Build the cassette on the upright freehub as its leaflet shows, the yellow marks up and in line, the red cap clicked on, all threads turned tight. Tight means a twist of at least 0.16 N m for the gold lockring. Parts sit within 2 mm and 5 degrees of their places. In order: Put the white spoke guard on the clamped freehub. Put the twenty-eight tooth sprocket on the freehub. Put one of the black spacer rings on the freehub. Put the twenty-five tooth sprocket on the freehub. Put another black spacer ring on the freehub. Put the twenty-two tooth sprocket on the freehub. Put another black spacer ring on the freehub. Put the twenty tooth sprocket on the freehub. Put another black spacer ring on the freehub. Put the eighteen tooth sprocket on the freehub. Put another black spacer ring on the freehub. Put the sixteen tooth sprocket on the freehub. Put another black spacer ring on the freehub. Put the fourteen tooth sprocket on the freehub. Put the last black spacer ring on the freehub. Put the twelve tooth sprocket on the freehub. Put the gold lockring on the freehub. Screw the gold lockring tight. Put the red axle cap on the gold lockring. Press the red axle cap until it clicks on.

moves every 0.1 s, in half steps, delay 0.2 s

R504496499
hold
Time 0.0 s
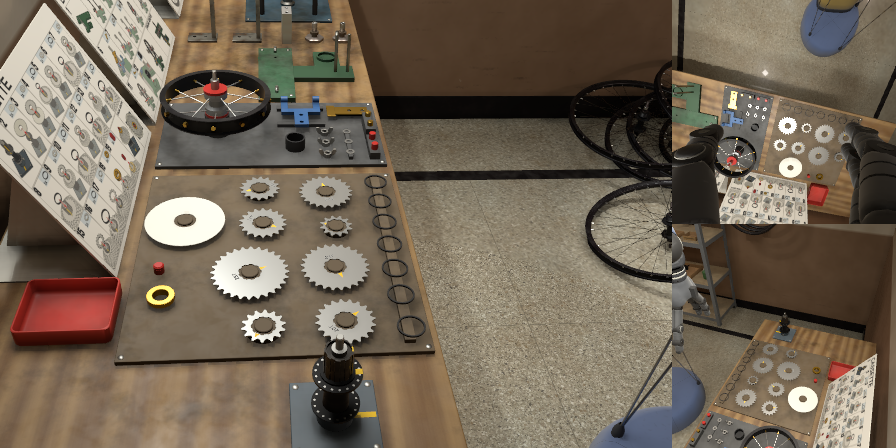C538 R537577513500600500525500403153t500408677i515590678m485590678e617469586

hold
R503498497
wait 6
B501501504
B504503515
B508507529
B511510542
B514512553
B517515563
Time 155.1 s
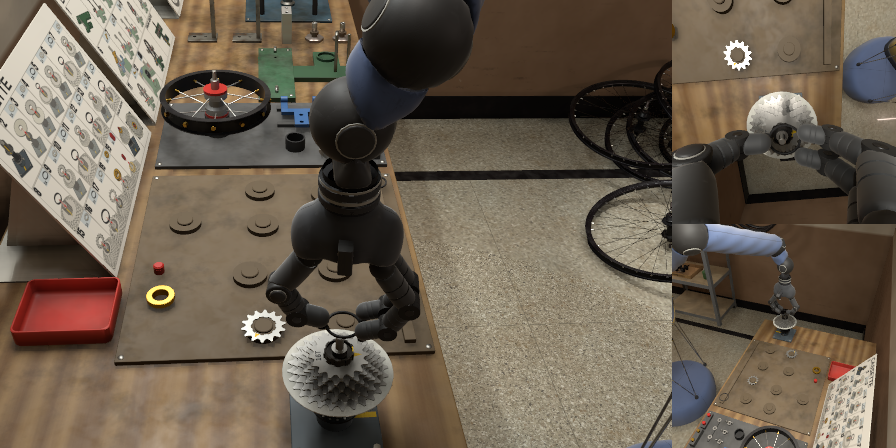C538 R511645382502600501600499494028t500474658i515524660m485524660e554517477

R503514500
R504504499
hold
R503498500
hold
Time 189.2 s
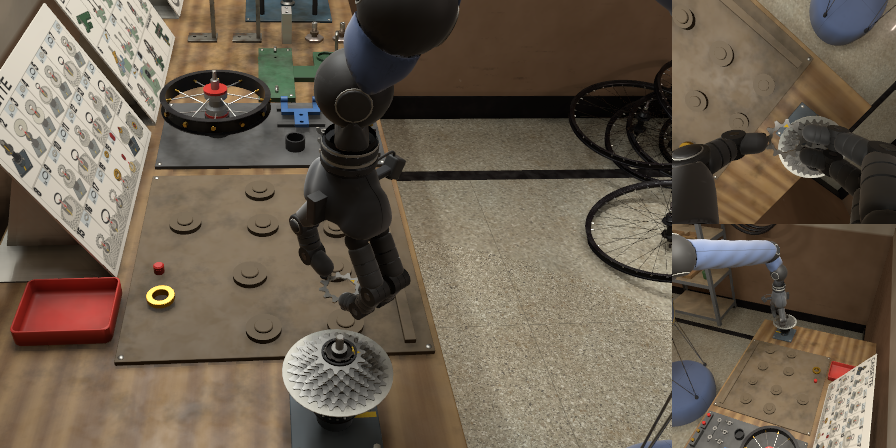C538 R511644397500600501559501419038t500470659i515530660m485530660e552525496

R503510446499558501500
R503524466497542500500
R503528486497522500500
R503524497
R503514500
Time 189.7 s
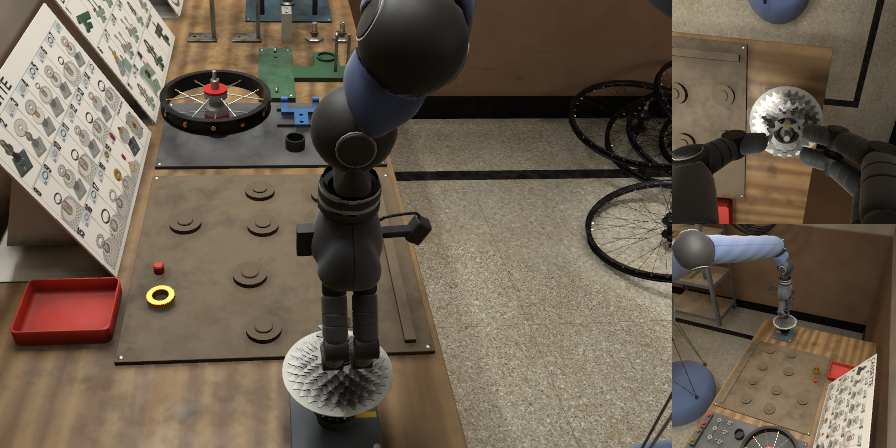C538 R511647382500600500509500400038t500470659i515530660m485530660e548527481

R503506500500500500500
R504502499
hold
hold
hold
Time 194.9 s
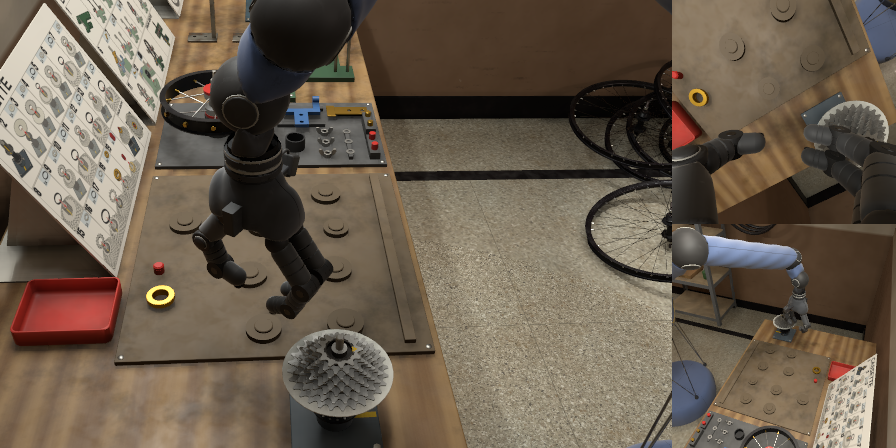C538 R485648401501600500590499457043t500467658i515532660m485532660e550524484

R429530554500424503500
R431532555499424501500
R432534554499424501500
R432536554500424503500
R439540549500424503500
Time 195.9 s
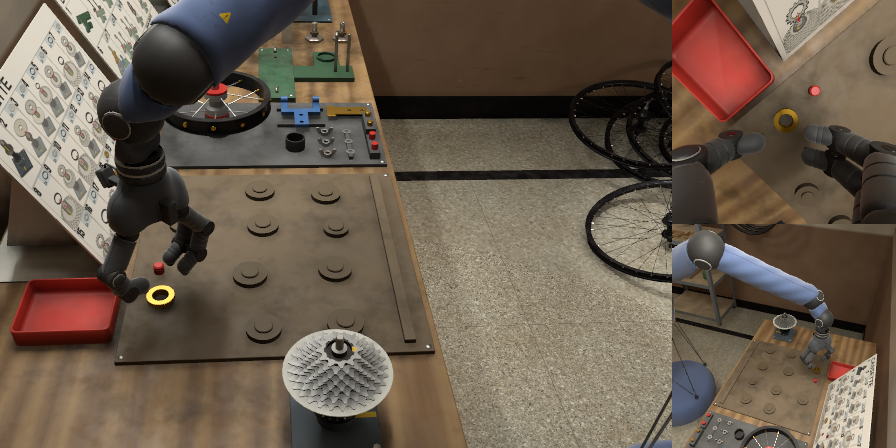C538 R449670428501600501558499582043t500467658i515532660m485532660e544530469

R503512500e490520496
R504506499
hold
hold
hold
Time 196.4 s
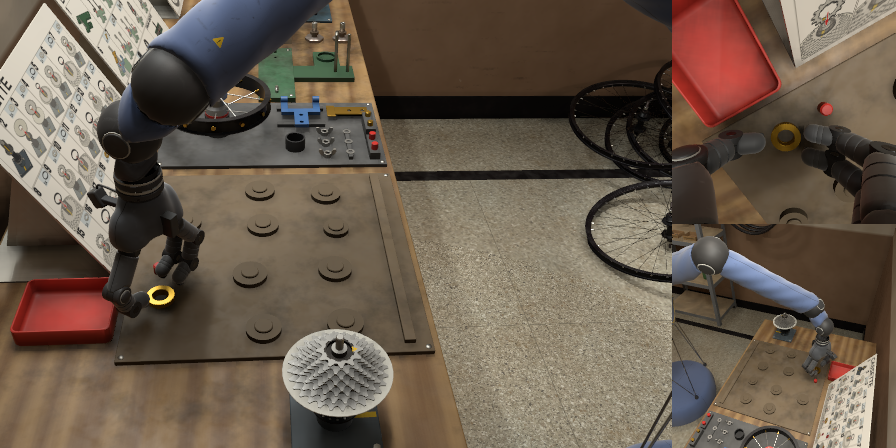C538 R447677429500600500547500589043t500467658i515532660m485532660e542534469

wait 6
R506506500
R507514501
R506514503
R504506501
R504500499
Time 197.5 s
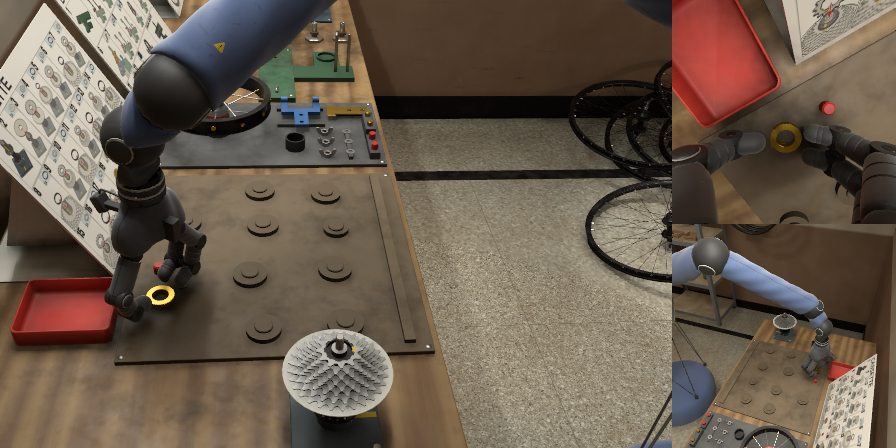C538 R448679429500600500547500588043t500467658i515532660m485532660e542535469

hold
hold
Rt500505500i500496500m500496500
Rt500506500i500495500m500495500
Ri500495500m500495500
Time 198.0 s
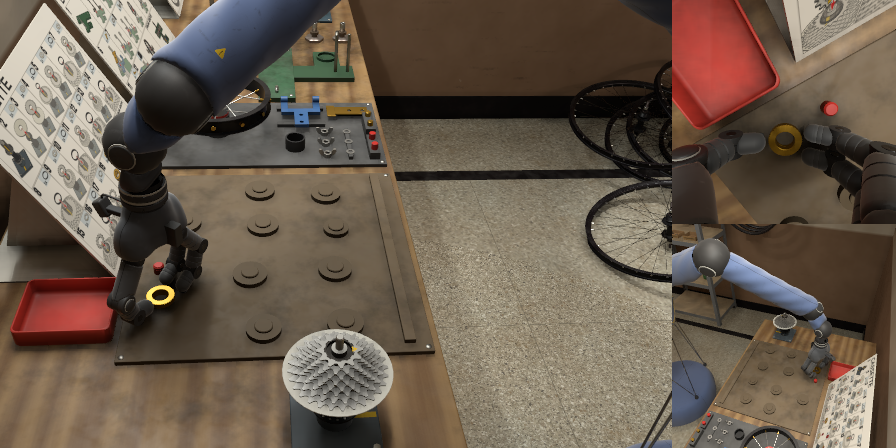C538 R448681429500600500547500588043t500467658i515532660m485532660e541536469

Rt500503500i500495500m500495500
Rt500497500i500500501m500495500
Rt500499499i500499499m500499499
Rt500504498i500496498m500497499
Rt500508497i500494497m500497498
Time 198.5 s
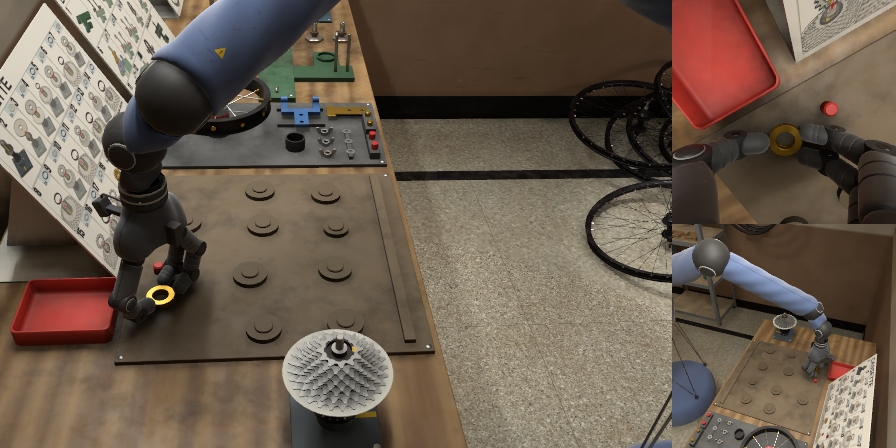C538 R448681429500600500547500588033t500471659i515527661m485525660e541536469

Rt500504499i500497499m500499500
Rt500504498i500497499m500498499
Ri500496499m500497499
Rt500505498i500495498m500496498
Rt500507498i500493498m500494498
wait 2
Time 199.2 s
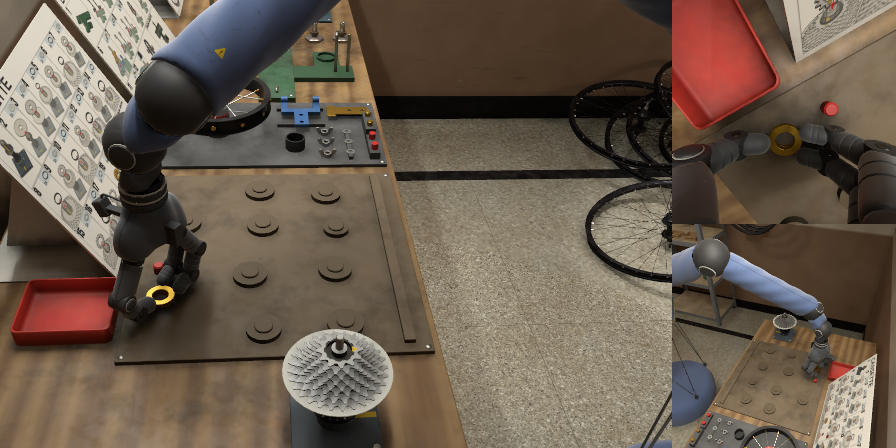C538 R448681429500600500547500588031t500473658i515526660m485525660e541536469

R503486500
R504472499499498501500
R514452492499490501500
R530436482500480500500e513474501
R547432465500468500500t500507497i500492497m500493497e514478514
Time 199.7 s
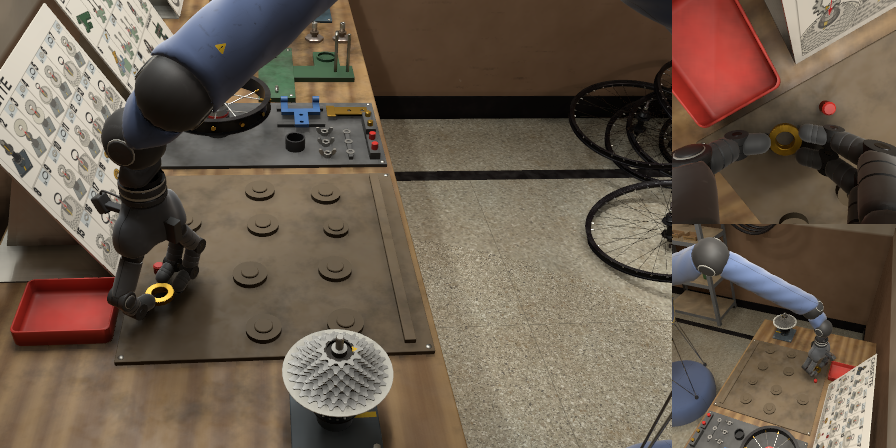C538 R448678429500600500546500589030t500473658i515526660m485525660e542534470

R562438455500456500500e511484525
R572446448501450499500t500508497i500491497e511484520
R576452443501448499500t500509496i500490496m500492497e510486513
R578456442501448499500t500510496e508490511
R578456442501448499500t500511496i500489495m500491496e508492508
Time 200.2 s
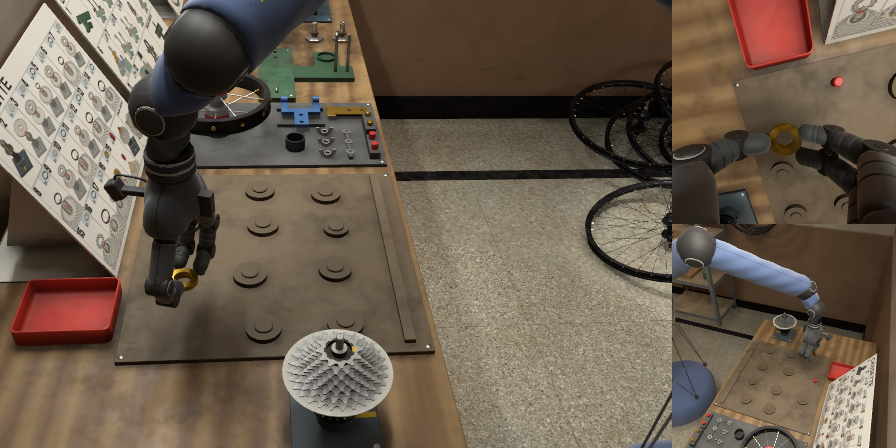C538 R461663419499600499515501599030t500473658i515526660m485525660e548525477

R579458443501448499500e504496507
R579458443500448497500e506490500
R578458442500446497500e503492497
R579458441501448499500e499502499
R579460441500448497500e499502496
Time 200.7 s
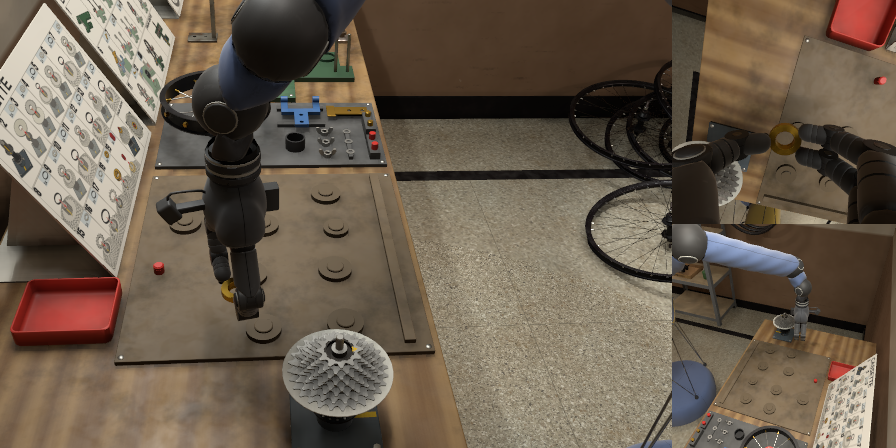C538 R482652404499600500466500594030t500473658i515526660m485525660e552520481

R578462442500448497500e508486483
R576470443500448497500e504490479
R571480449501452499500e494504486
R554500460499460499500
R538520473499470499500
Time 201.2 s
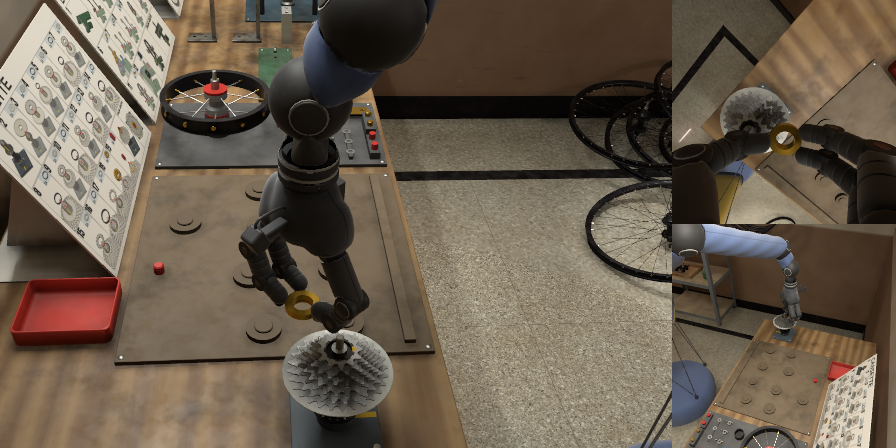C538 R503642388499600500425499566030t500473658i515526660m485525660e554516479

R523526486499484499500
R511522494t500509497i500490496m500492497
R504516499t500508497i500491496m500493497
R503508500t500507497i500492496
R503502500500500500500
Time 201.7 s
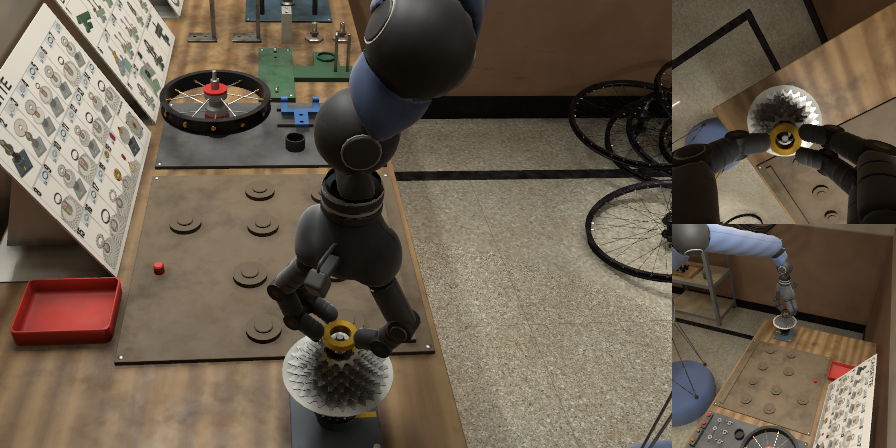C538 R511647381500600500411500546030t500473659i515526660m485525660e553517476

hold
hold
hold
hold
hold
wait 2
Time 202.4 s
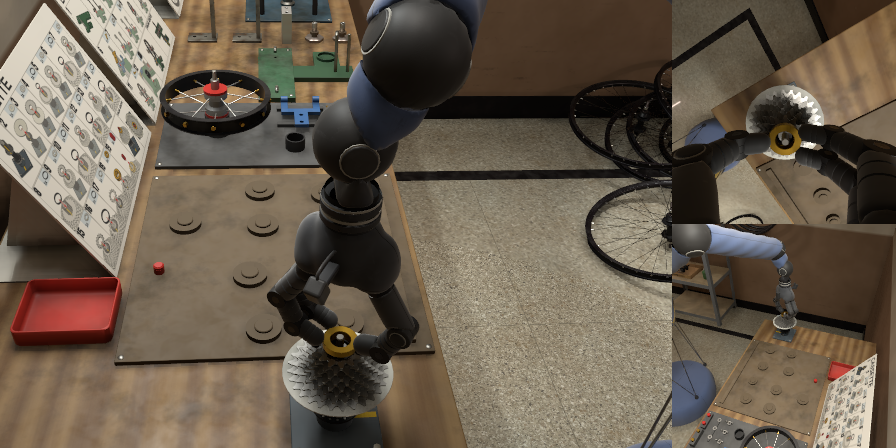C538 R511648381500600500412500547030t500473659i515526660m485525660e552518476

hold
R503500500
R503504500
R503504500
R503502500
R503500500
R503500500500504500500
R503498500500524500500
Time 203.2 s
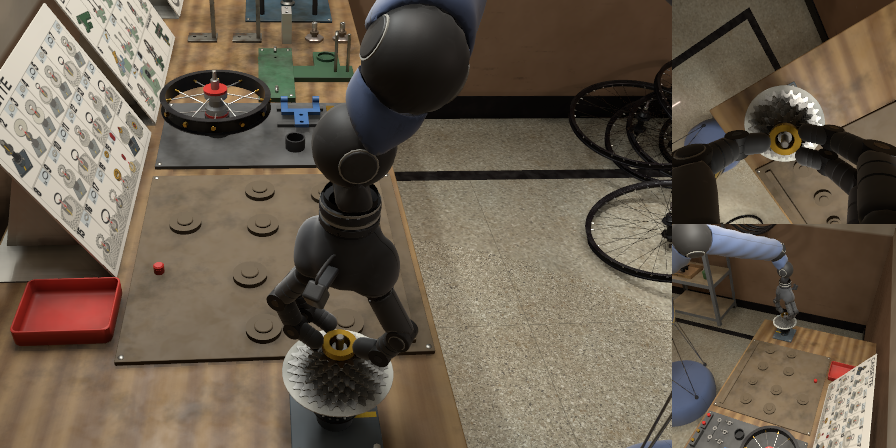C538 R511650381500600500412500547030t500473659i515526660m485525660e552519475

R503496500500548500500t500508497e482528510
R503496500500572500500t500509496i500491496m500492496e475542517
R504496499500588500500t500510496i500490496m500491496
R504496499501596501500t500511495i500489495e482532507
R503496497501596501500
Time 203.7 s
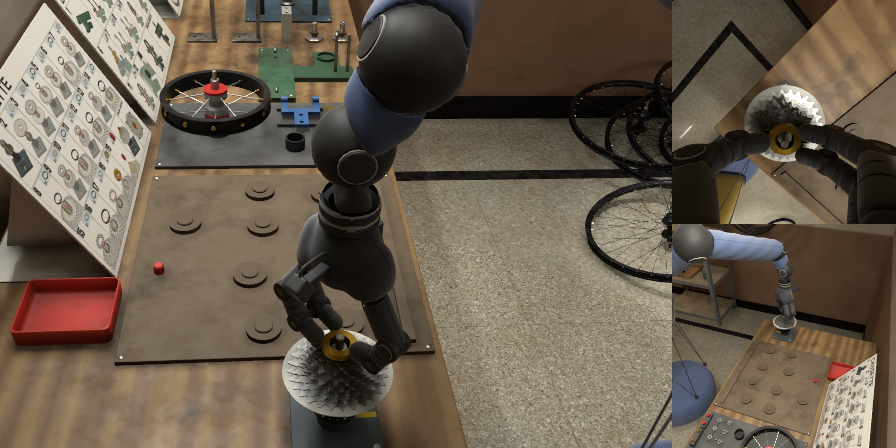C538 R511650381500600500432501573030t500473659i515526660m485525660e549523478

R503496497500596500500
R501496499500596500500e484528507
R501496499500596500500
R501496499500594500500
R501496499500594500500e486526503
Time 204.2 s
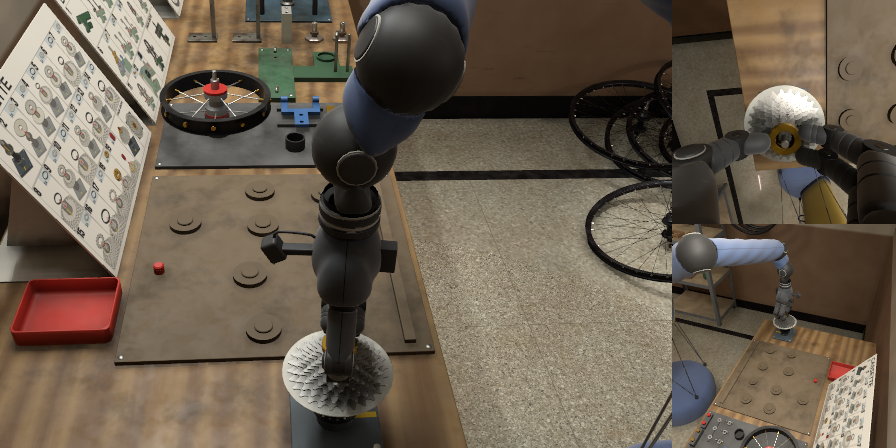C538 R511650381500600500516500599030t500473659i515526660m485525660e546530480

R501496499500596500500
R501496499500596500500
R501496499501596501500e489524500
R501496499500596500500
R501496499500596500500
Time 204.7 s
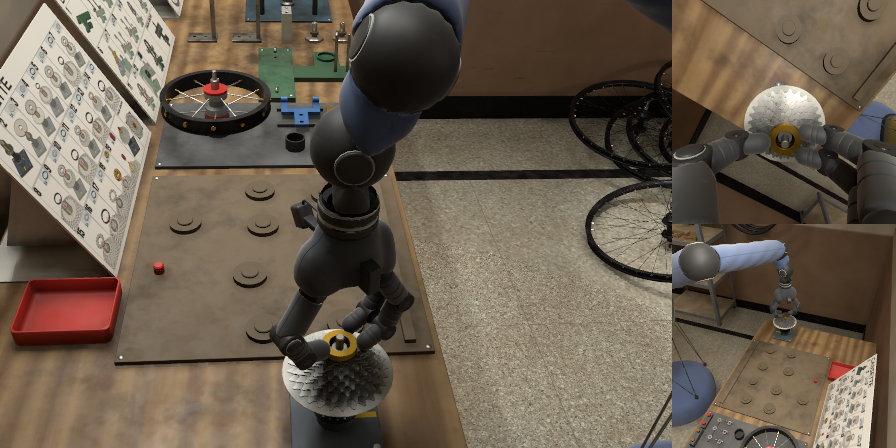C538 R511650381500600500587500549030t500473659i515526660m485525660e543535482

R501496499500596500500e490522501
R501496499500594500500
R500496500500594500500
R501496499500592500500e490520501
R501496499500590500500e494512503
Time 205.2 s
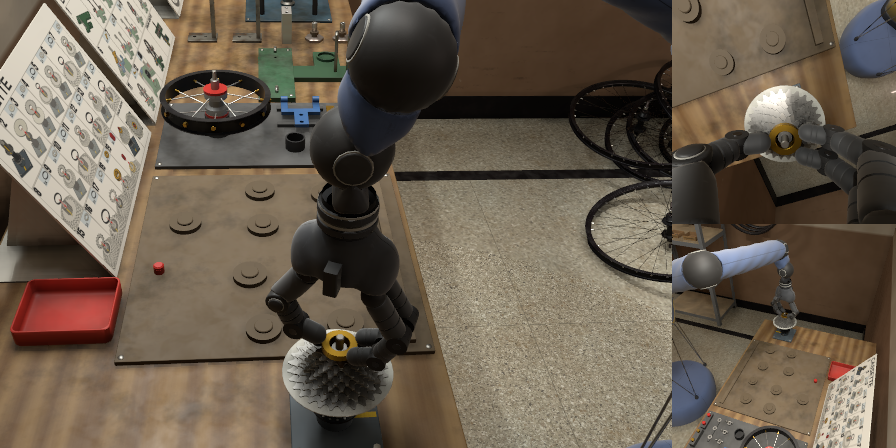C538 R511650381500600500592500461030t500473659i515526660m485525660e541540483

R501496499500588500500
R503496500500588500500
R503496500500588500500e504490499
R503496500500592500500
R503496500499594501500
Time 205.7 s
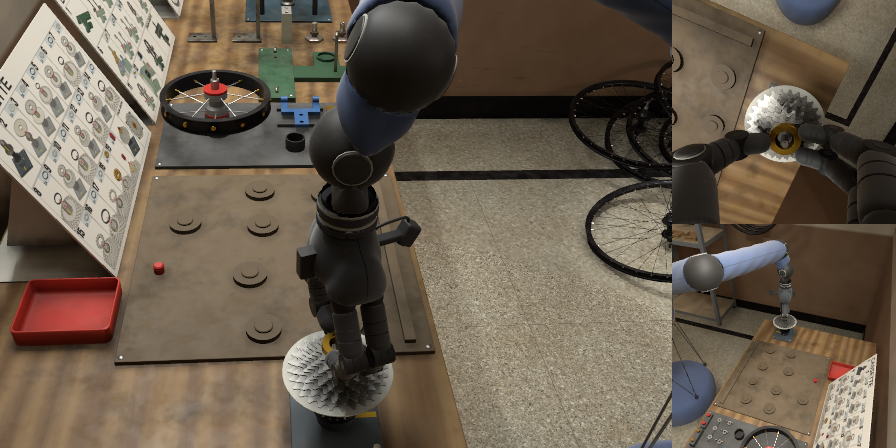C538 R511650381500600500530500405030t500473659i515526660m485525660e540542484

R503496500499592501500
R503496500500590500500e500498497
R503496500500586500500e506486494
R503496500500576500500e513470490
R503496500500560500500e518458487
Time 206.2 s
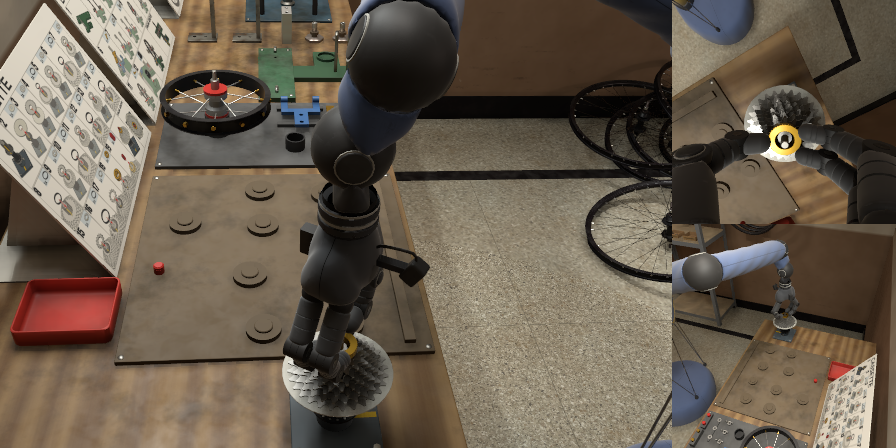C538 R511650382500600500447500415030t500473659i515526660m485525660e541541484

R503496500499534501500e513470490
hold
hold
R503496500500500500500
hold
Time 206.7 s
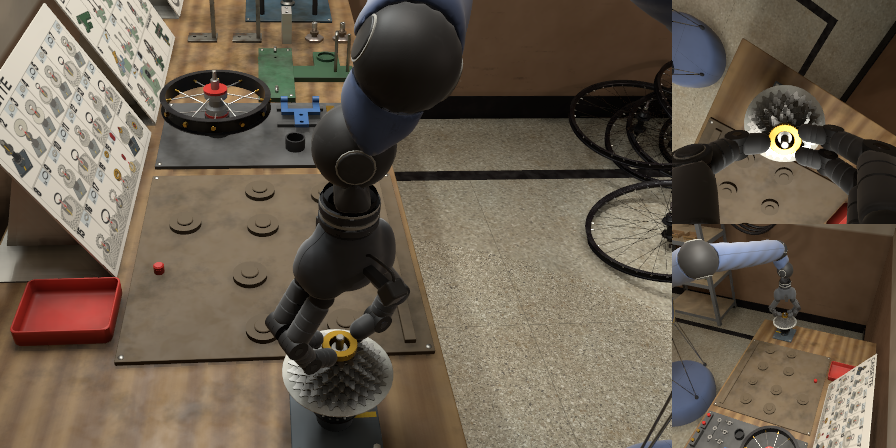C538 R511650382500600500415500447030t500473659i515526660m485524660e544533482

Rt500508497i500492497m500493497
R503496500500496500500t500503499i500497499m500498499
R503498500t500499500i500501500m500501500
R503498500500494500500t500498500i500502500m500502500
R503498500499490501500t500496500i500504500m500504500
R501498499499472501500t500497500
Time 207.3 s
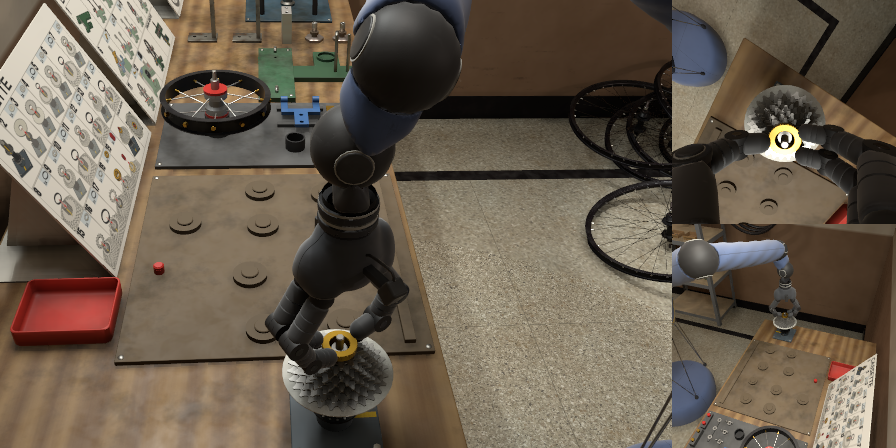C538 R511650382500600500416500446031t500472659i515526661m485525660e544533482

R501498501500450500500
R501496501500428500500e514472483
R503496500500414500500m500501500
R504494499501406501500
R501496499500402500500t500501500
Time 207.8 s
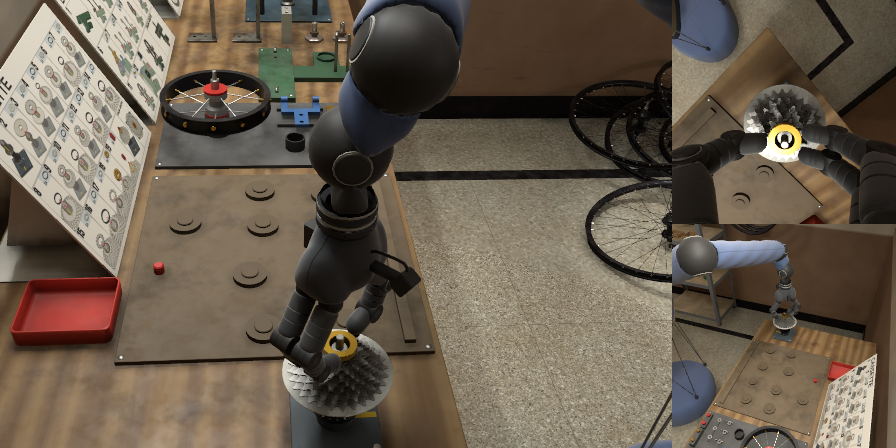C538 R511651382500600500442500419038t500469659i515530661m485528660e546529480

R501496499500402500500t500501500i500499500
R501498499500402500500e507486487
R503496497500402500500
R503496500500402500500
R504496499499402501500
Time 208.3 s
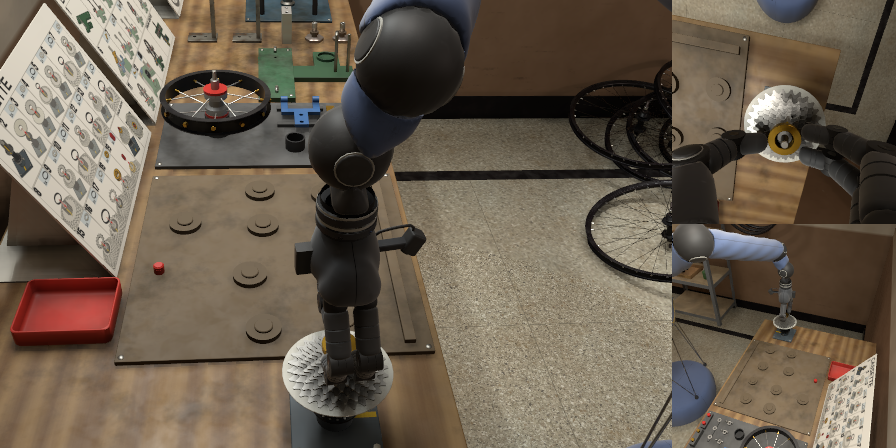C538 R510650381500600500529500404037t500470659i515529661m485529660e550522476

R504496499499402501500
R503496500500400500500
R504496499500402500500
R504498499500402500500
R504496499500402500500
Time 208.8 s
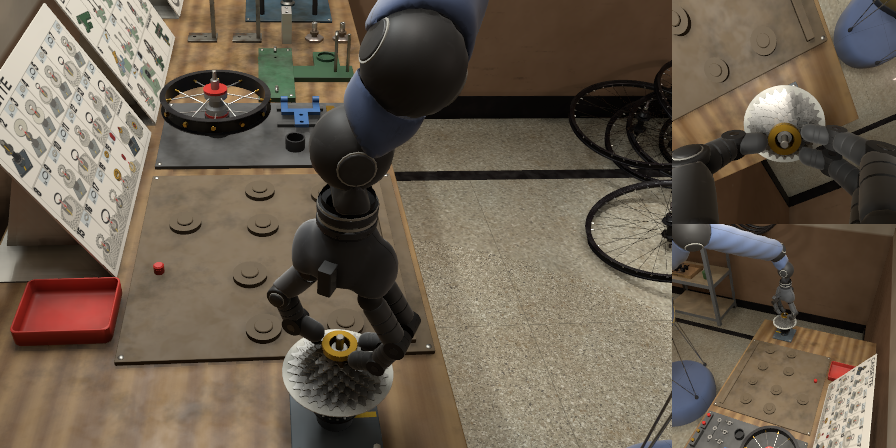C538 R511650381500600500594500467037t500470659i515529661m485529660e555514472

R504496501500402500500
R504496501499402501500
R504496501499402501500
R506496500500404500500e508490483
R506496500500406500500e499502493
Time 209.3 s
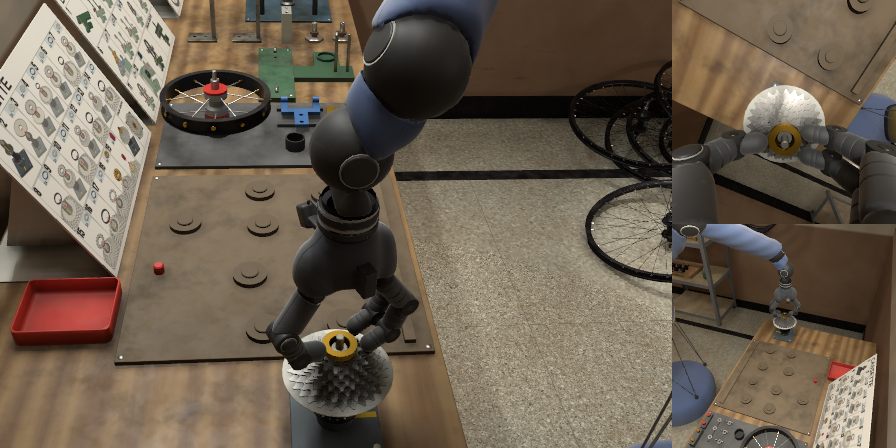C538 R511650381500600500582500557037t500470659i515529661m485529660e561506465

R503498500500406500500e496506499
R503496503500406500500e494506500
R504496501500408500500e494504500
R504496501500406500500e496504499
R504498501500406500500e496506499
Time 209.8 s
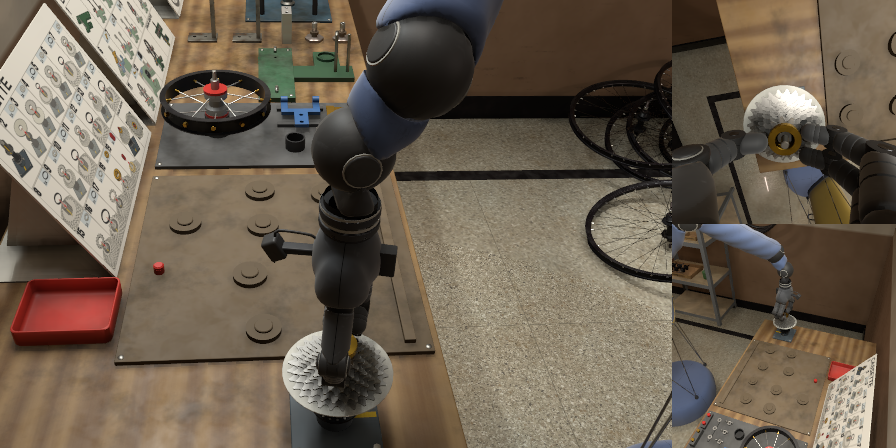C538 R511650381500600500505500600037t500470659i515529661m485529660e563504463

R501498501500406500500e494506500
R501496501500410500500t500505500i500494500m500494500e490510504
R503496500500424500500e476528521
R503496500500446500500e467538530
R501498501500472500500t500501499i500497498m500499499
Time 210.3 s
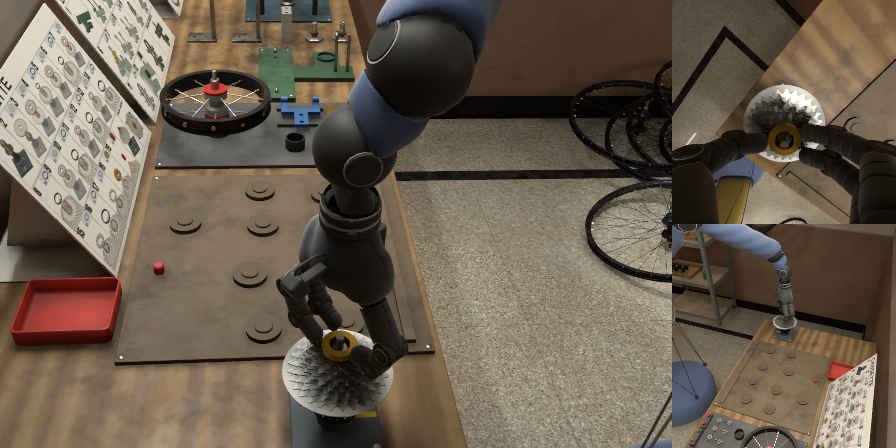C538 R511650381500600500432500573037t500470659i515529661m485529660e563504464

R503498500500500500500t500505497i500494497m500496498e482522510
R504498499500528500500t500505497i500496497m500497498e477530517
R504498501500554500500t500506498i500494498m500496498
R503498500500578500500m500495498
R504498499500594500500t500506498i500493497e475534514
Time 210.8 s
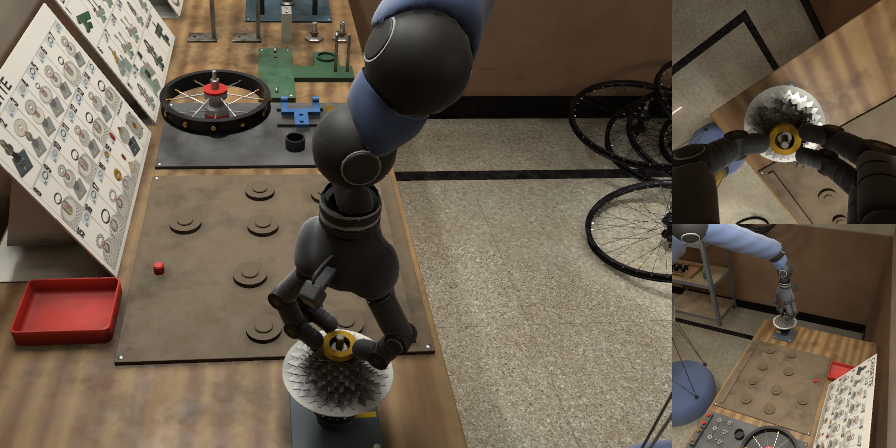C538 R511650381500600500414500551030t500473658i515526661m485525660e557511470

R504498499500602500500m500494498
R504498499500602500500
R504498499501600501500t500507497i500492497e477534508
R503498497501600501500
R503498497500600500500t500508497i500491496m500493497
